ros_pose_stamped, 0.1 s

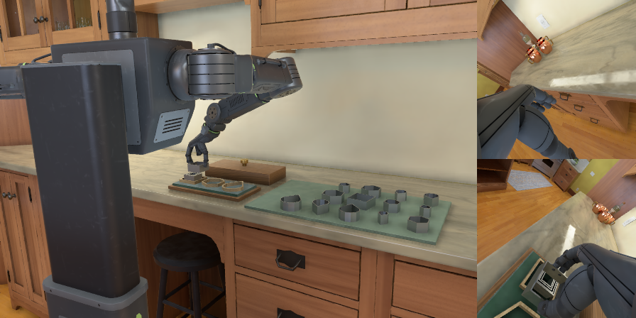R 477 90 91, -1 -1 -100, 14 99 -1, 47, tips 12 8 104, 20 68 105, 6 69 105, -9 35 47, -18 35 43. L 268 542 200, 0 0 -100, -71 -70 0, 81, tips 13 10 103, 18 -89 104, 3 -90 105, -11 -90 102, -24 -88 86. Base. Camera -660 -617 403, 88 42 -22, 43 -90 -3
right_pose: {position: {x: 0.4766, y: 0.0901, z: 0.0908}, orientation: {x: -0.070, y: -0.998, z: 0.005, w: 0.006}}
right_gripper: {position: 0.0474}
right_thumb: {thumb_x: 0.0123, thumb_y: 0.0084, thumb_z: 0.1042}
right_index: {index_x: 0.0200, index_y: 0.0682, index_z: 0.1053}
right_middle: {middle_x: 0.0058, middle_y: 0.0686, middle_z: 0.1053}
right_ring: {ring_x: -0.0088, ring_y: 0.0353, ring_z: 0.0469}
right_little: {little_x: -0.0184, little_y: 0.0350, little_z: 0.0427}
left_pose: {position: {x: 0.2684, y: 0.5416, z: 0.1996}, orientation: {x: 0.923, y: -0.385, z: 0.002, w: 0.001}}
left_gripper: {position: 0.0806}
left_thumb: {thumb_x: 0.0127, thumb_y: 0.0104, thumb_z: 0.1033}
left_index: {index_x: 0.0177, index_y: -0.0890, index_z: 0.1043}
left_middle: {middle_x: 0.0033, middle_y: -0.0895, middle_z: 0.1053}
left_ring: {ring_x: -0.0105, ring_y: -0.0901, ring_z: 0.1021}
left_little: {little_x: -0.0236, little_y: -0.0879, little_z: 0.0857}
base: {forward: 0.0000, left: 0.0000, turn_left: 0.000}

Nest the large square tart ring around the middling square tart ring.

right_pose: {position: {x: 0.4850, y: 0.1177, z: 0.0820}, orientation: {x: -0.069, y: -0.998, z: 0.002, w: 0.002}}
right_gripper: {position: 0.0326}
right_thumb: {thumb_x: 0.0138, thumb_y: 0.0334, thumb_z: 0.0997}
right_index: {index_x: 0.0188, index_y: 0.0551, index_z: 0.1035}
right_middle: {middle_x: 0.0050, middle_y: 0.0562, middle_z: 0.1025}
right_ring: {ring_x: -0.0090, ring_y: 0.0355, ring_z: 0.0467}
right_little: {little_x: -0.0181, little_y: 0.0351, little_z: 0.0426}
left_pose: {position: {x: 0.2684, y: 0.5413, z: 0.2004}, orientation: {x: 0.923, y: -0.385, z: 0.002, w: 0.000}}
base: {forward: -0.0001, left: 0.0000, turn_left: 0.000}
